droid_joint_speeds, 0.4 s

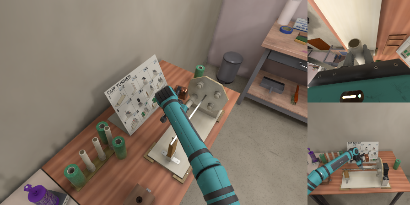R joints 55 13 84 -30 80 53, 400 -669 144, -36 -34 -87, 92 -28 -28, 26. Base. Camera 373 -38 948, 19 -63 -76, -95 -30 2

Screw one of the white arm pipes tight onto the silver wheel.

[0.00, 0.00, 0.00, 0.01, -0.01, -0.01, 0.64, 0.000, 0.000, 0.000]
